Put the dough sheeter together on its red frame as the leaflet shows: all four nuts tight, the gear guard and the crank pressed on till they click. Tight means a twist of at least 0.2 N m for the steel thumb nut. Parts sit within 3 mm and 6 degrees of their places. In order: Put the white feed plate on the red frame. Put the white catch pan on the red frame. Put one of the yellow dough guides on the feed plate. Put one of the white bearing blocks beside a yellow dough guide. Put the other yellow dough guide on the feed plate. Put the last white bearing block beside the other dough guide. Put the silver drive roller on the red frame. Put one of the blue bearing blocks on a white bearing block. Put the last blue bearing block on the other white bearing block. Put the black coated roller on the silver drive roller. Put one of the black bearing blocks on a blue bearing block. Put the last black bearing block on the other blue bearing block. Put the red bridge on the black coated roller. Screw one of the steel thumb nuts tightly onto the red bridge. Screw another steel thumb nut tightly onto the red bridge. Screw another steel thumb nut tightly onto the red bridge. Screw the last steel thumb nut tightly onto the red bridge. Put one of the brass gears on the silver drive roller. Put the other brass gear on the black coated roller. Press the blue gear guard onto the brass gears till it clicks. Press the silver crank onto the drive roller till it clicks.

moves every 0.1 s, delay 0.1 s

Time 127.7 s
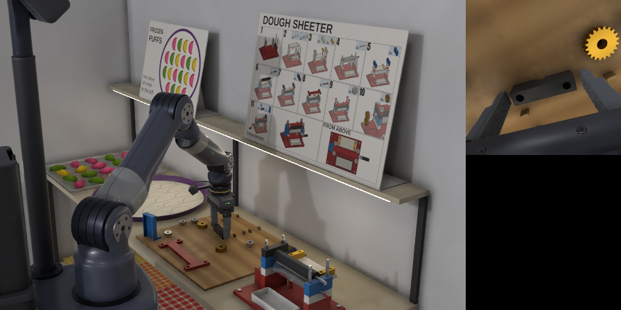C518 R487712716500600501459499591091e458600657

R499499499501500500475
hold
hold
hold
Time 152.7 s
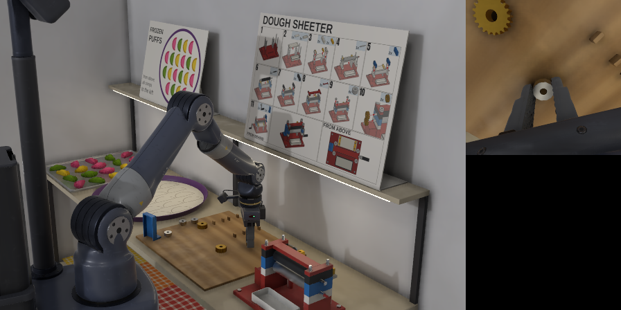C518 R511713694500600501492499600024e471597646

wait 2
R500495499504500495500
R500490499507500491500
R498484497508500489500
R498481493507500490500
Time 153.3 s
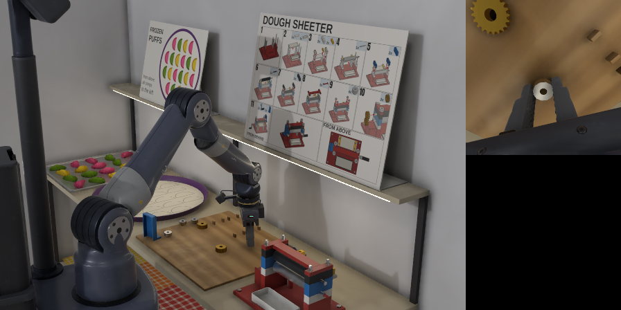C518 R511711694507600506491494599024e468593644

R501475482503500495500
R504470470499500500500
R508467460498500503500
R512467456497500504500
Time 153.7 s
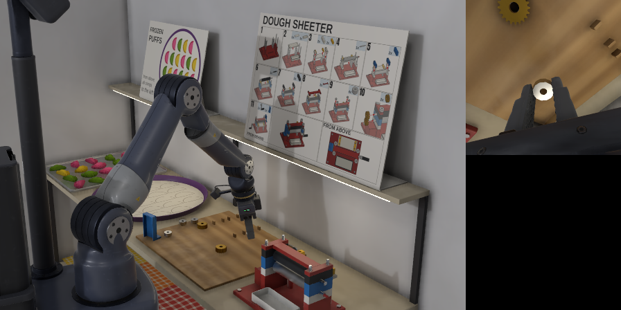C518 R511701687515598511491490599024e464583636

R515468453497500504500
R516470453497500503500
R517471453497499503500
R518472453497500504500
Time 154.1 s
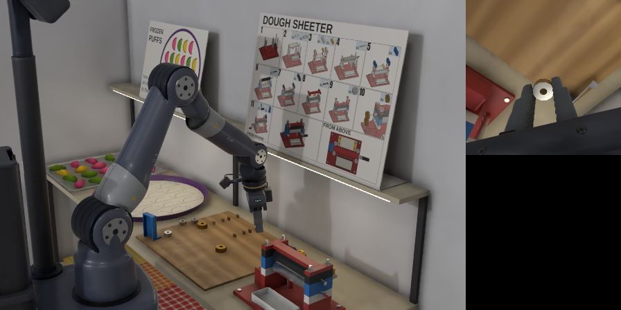C518 R517687668510599508491493599024e462574622

R519474453497500504500
R519475452497500503500
R517478457497500503500
R515482463497500503500
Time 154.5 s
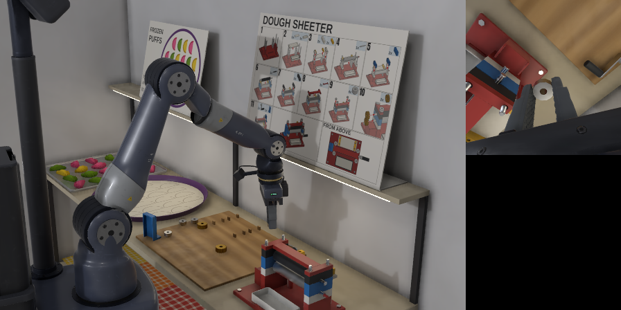C518 R526675645504600504491497600024e462569609

R511489473498500503500
R508495481
R504499490499500501500
R501499497
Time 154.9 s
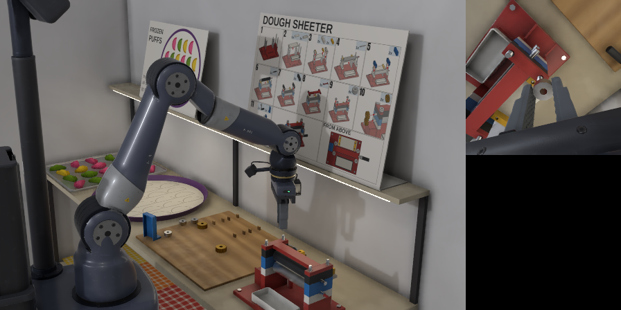C518 R531671635501600502491499600024e463569606

hold
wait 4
R499500500
hold
hold
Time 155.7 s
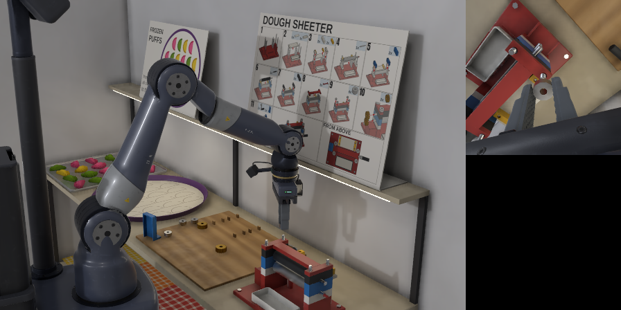C518 R531671635500600501491499600024e464570606

hold
R499500499
R499503499
R500505499
R500505499
R500504499
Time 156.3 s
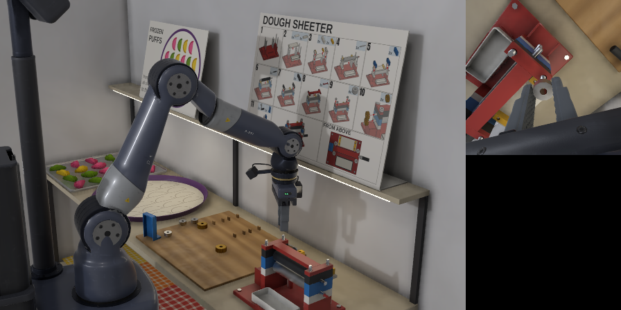C518 R531673635500600501491499600024e464570606

R500505499
R500505499
R499505499
R499505499
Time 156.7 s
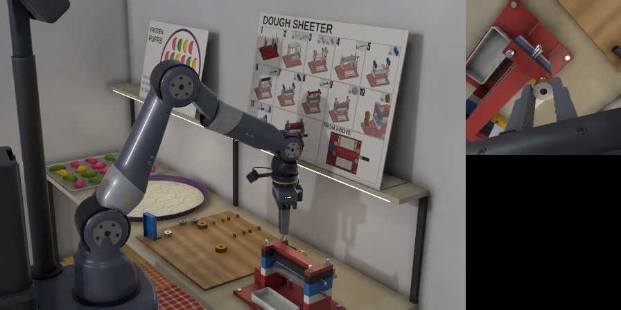C518 R531675635500600501491499600024e465571607

R500505499
R500504499
R499503499
R499503500
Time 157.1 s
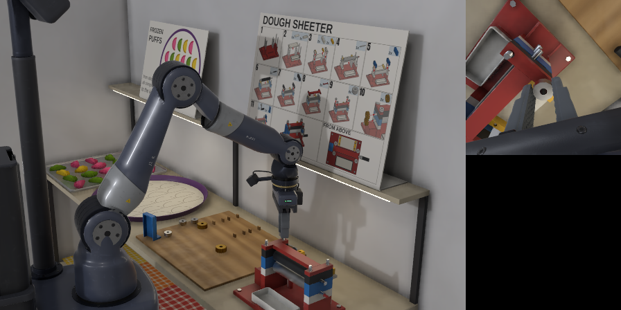C518 R531677635500600501491499600024e466571607

hold
hold
R499501499501524500500
R499501499501549500500
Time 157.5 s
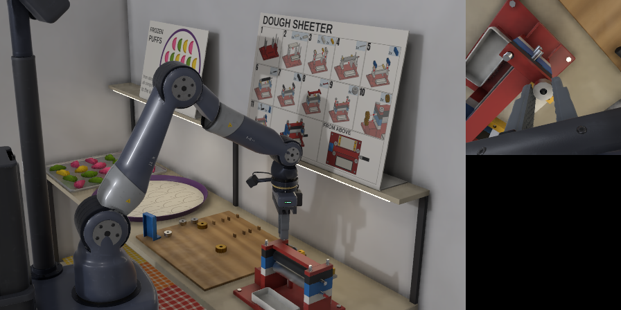C518 R531678635500600501495499600024e466571607

R500501499500559501500
R499501499500559501500
R499501499500560501500
R499501499500561501500
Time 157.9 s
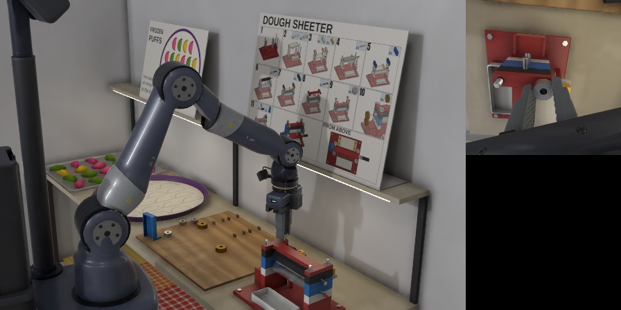C518 R531678635501600501572499569024e466571607

R499501499500559501500
R499501499500561501500
R499501499500560501500
R499501499500561501500
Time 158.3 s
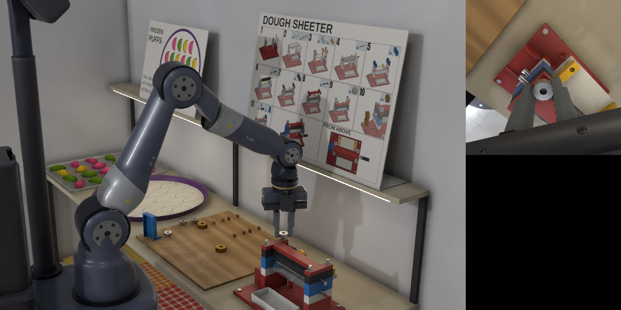C518 R531678635501600501600499500024e466571607

R499501499500561501500
R499501499500560501500
R499501499500560501500
R499501499501561501500
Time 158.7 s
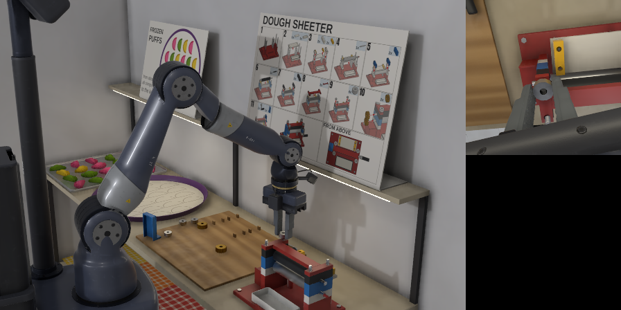C518 R531678635501600501563500423024e466571607

R499501499501560501500
R499501499500560501500
R499501499500560501500
R499501500500559500500
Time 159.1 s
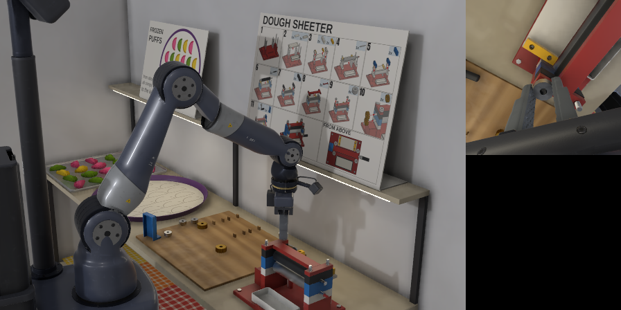C518 R531678635500600501479501402024e467572607

R499501500500560500500
R499501500501560501500
R499501500501560501500
R499501500500560500500
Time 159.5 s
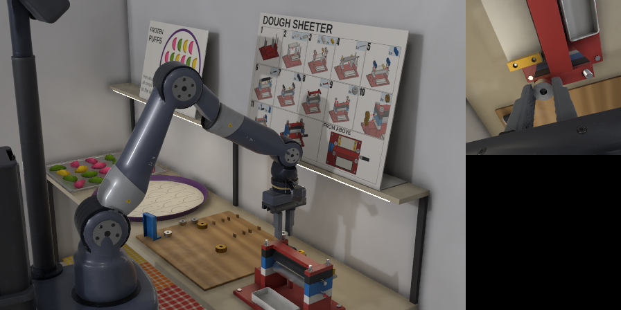C518 R531678635500600501411501453024e467572607

R499501500500559500500
R499501500500560501500
R499501500500560501500
R499501500500555500510
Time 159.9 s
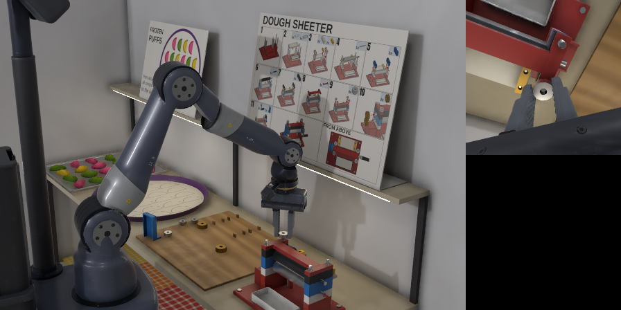C518 R531678635500600501408500540024e467572607

R499501500501537500509
R500501500501515500500
R500499499500504500500
hold
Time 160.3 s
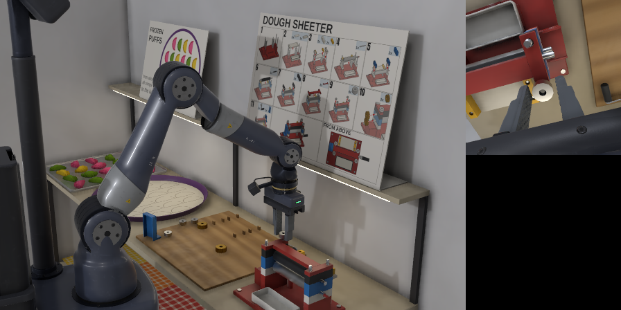C518 R531679635501600501442499581033e467572607

hold
hold
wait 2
R499500499500475500500
R499500499500450500500
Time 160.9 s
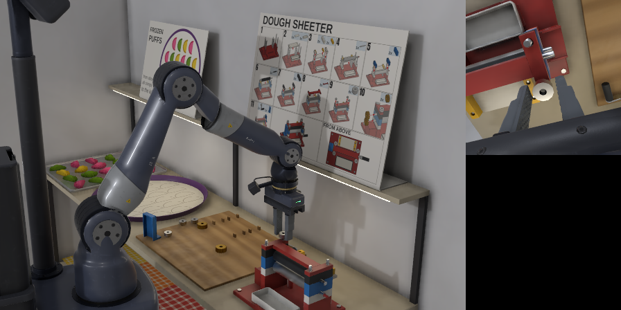C518 R531678635501600501440500580033e467572607

R500500499500440500500
R500499499500440500500
R499499499500440500500
R499499500500440499500
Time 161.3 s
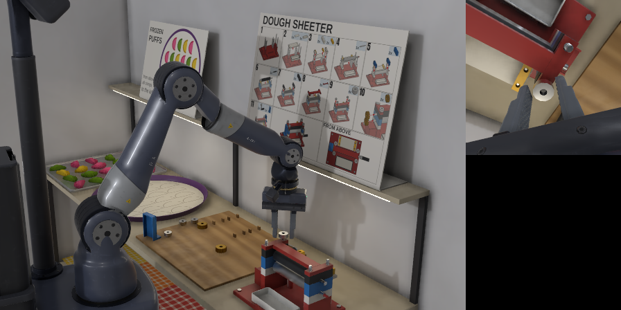C518 R531678635500600501400500504033e467572607

R499500500501440499500
R500500499500440500500
R500499499500439500500
R500499500500440500500
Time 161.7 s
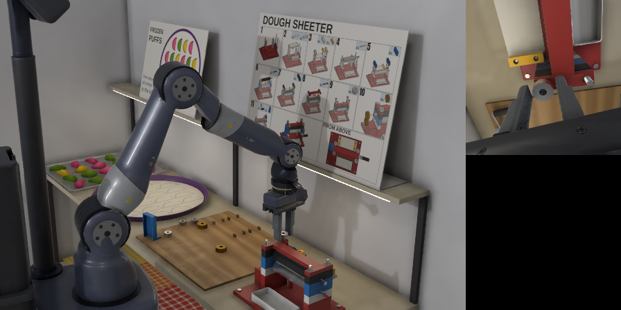C518 R531678635500600501443501418033e467572607

R499499499500440499500
R499500499500440499500
R499500499500440500500
R500499500500441500500
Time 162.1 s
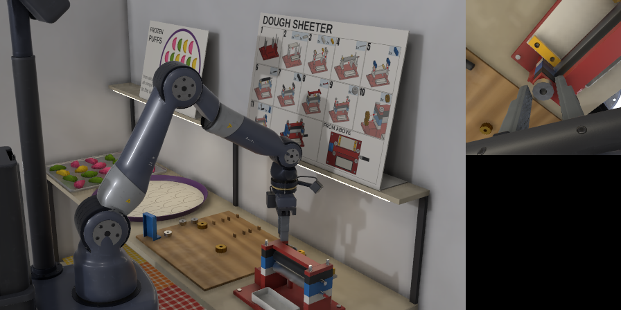C518 R531679635500600501529501404033e467572607

R500499499500440500500
R499499499500439499500
R499500499500439499500
R499500500500440500500
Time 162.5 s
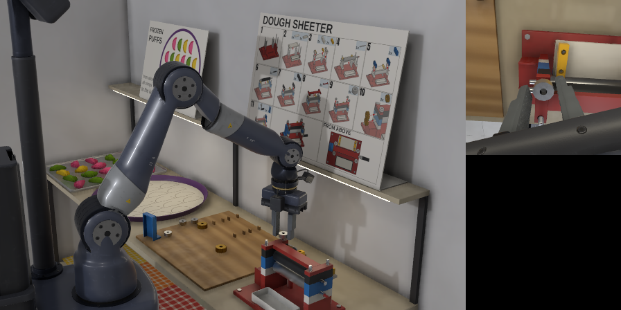C518 R531678635501600501593500463033e467572607

R500500500500440500500
R500499499500439499500
R500499499500440499500
R499499499500440499500
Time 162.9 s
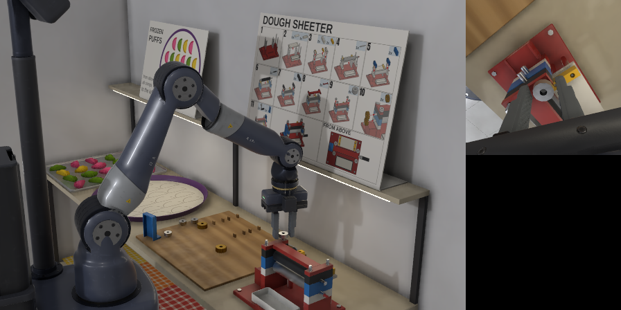C518 R531678635500600501587499550033e467572607

R499500499500440500500
R499500499500440500500
R500499500500441499500
R500499500500445499483
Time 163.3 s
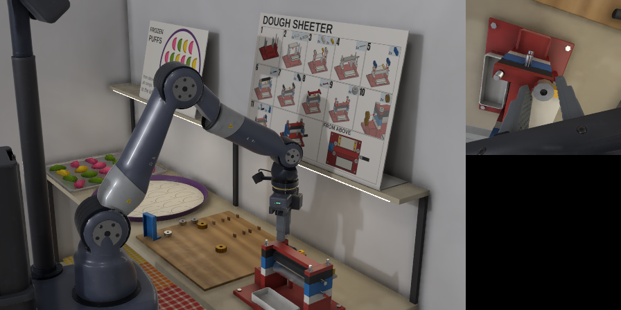C518 R531678635500600501515499599033e467572607

R499499499500465500500
R499500499500486500500
hold
hold
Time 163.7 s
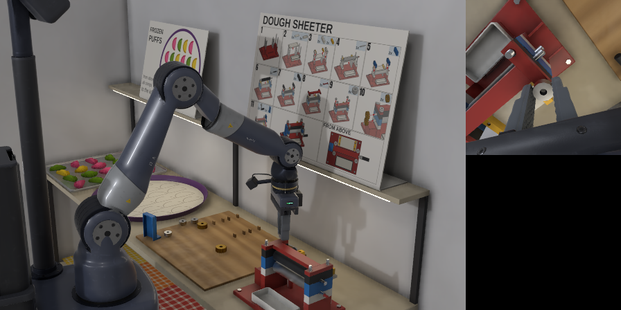C518 R531678635501600501482499598024e467572607

R499500499501525500500
R499500499501550500500
R499500499500559501500
R499500499500560501500
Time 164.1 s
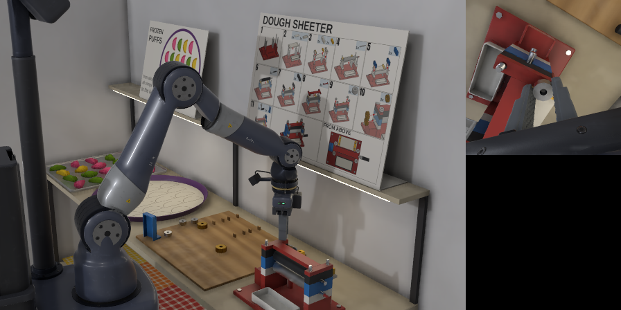C518 R531678635501600501540499592024e467572607

R499500499500560501500
R499500499500560501500
R499500499500560501500
R499500499500560501500
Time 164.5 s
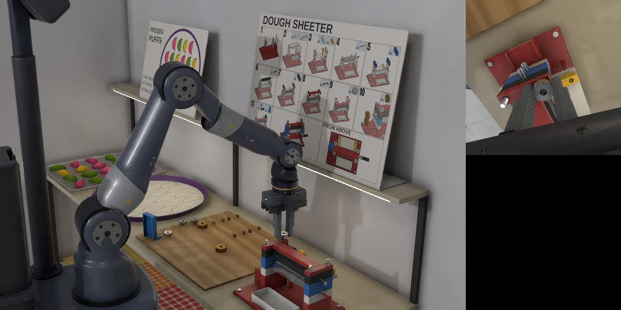C518 R531678635500600501593499537024e467572607

R499500499500560501500
R499500499500560501500
R499500499500560501500
R499500499500560501500
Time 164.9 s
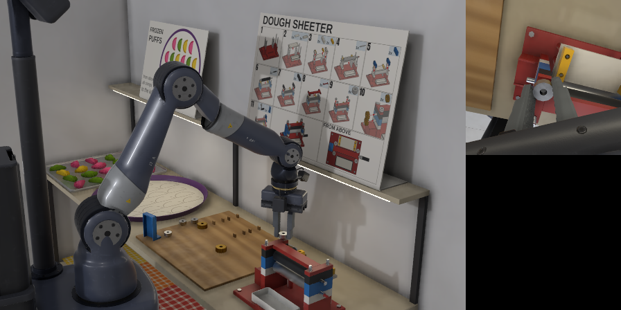C518 R531679635501600501587500451024e467572607

R499500499500560501500
R499500499501560501500
R499500499501561500500
R499500499500560500500
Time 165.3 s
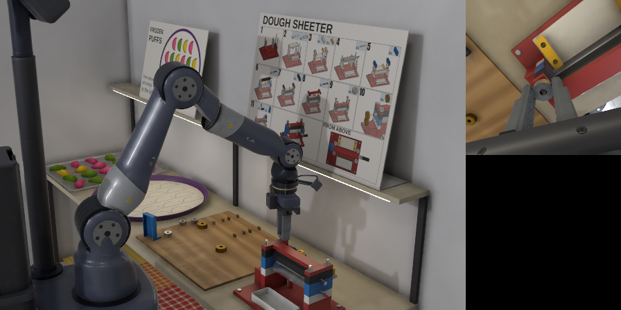C518 R531679635500600501516501401024e467572607

R499500499500560501500
R499500500501560501500
R499500500500560500500
R499500500500561500500
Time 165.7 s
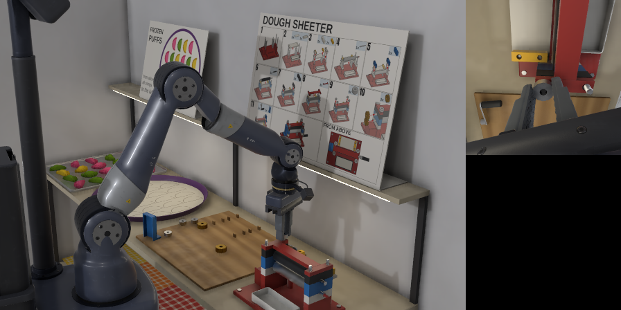C518 R531679635500600501432501426024e467572607

R499500500500560500500
R499500500501560501500
R499500500501560501500
R499500500500559500500
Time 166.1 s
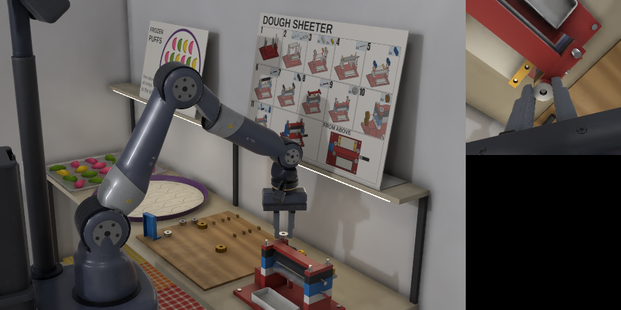C518 R531679635500600501402500518024e467572607

R499500499500560501500
R499500500500555501510
R499500500500535500509
R500499499500515500500
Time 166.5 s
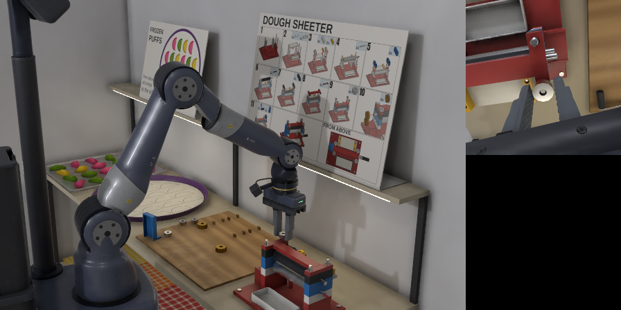C518 R531679635500600501437499578033e467572607

hold
hold
hold
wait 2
R499500500500475500500
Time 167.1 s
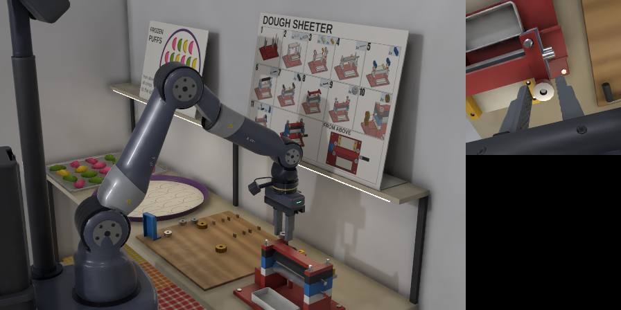C518 R531679635500600501443499582033e467572607

R499500500500450500500
R500499499500441499500
R500499499501441499500
R499499499500440500500
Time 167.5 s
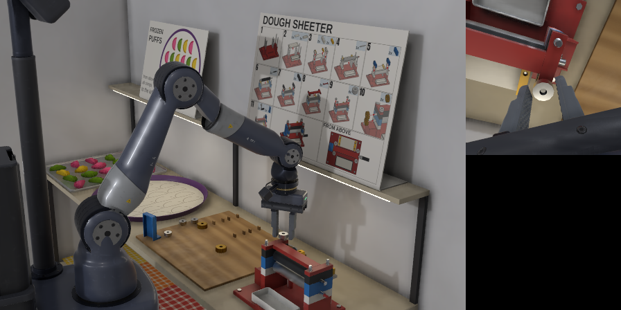C518 R531679635501600501403500526033e467572607

R499500499500440500500
R500500500500440500500
R500499499500441500500
R499499499500439499500
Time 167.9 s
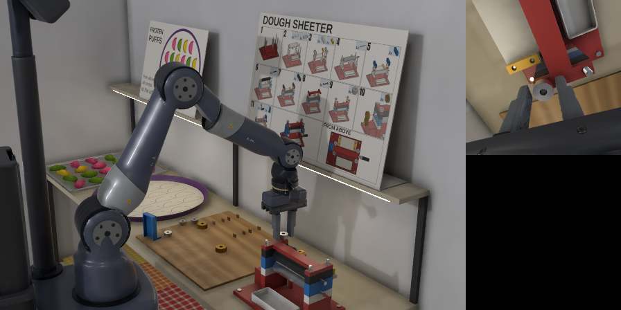C518 R531679635500600501419501441033e467572607

R499499499501439499500
R499499500500440500500
R500499500500440500500
R500500499500441500500
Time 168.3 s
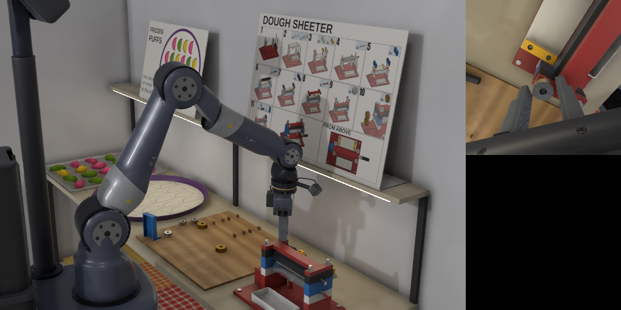C518 R531679635500600501496501400033e467572607

R500500499500440499500
R499500499500440499500
R499499499500439500500
R499499499500439500500
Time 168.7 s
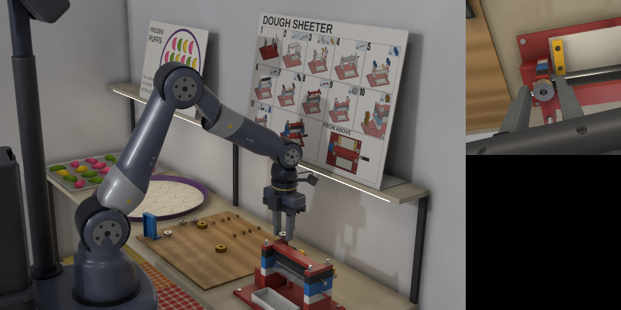C518 R531679635500600501582501443033e467572607

R500500500500439499500
R500500500500440499500
R499499499500441500500
R499499499500441500500
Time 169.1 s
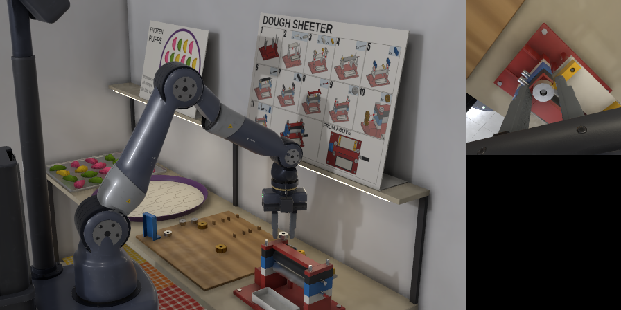C518 R531679635500600501598500518033e467572607

R500499499500439499500
R500500499500439499500
R499500499500440500500
R499499500500441500500
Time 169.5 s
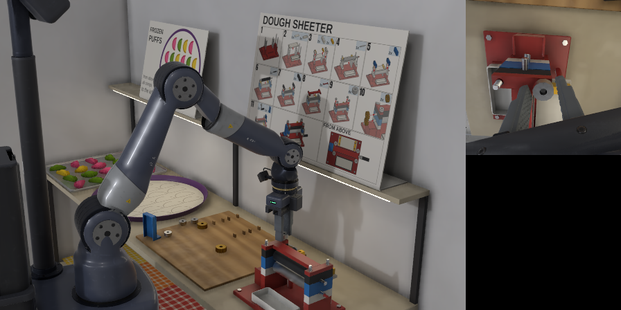C518 R531679635500600501548499588033e467572607

R499499500501443499483
R499499499501464499500
R500500499500485500500
hold
